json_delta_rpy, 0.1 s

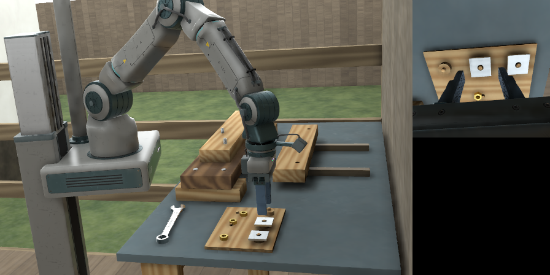R 472 -389 66, 0 0 -100, -23 -97 0, 54. Base. Camera 402 -1550 553, -4 96 -27, 100 2 -8

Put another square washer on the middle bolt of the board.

{"arm": {"position": {"x": -0.7, "y": 0.6, "z": -7.0}, "rotation": {"roll": 0.0, "pitch": -0.3, "yaw": -0.2}}}
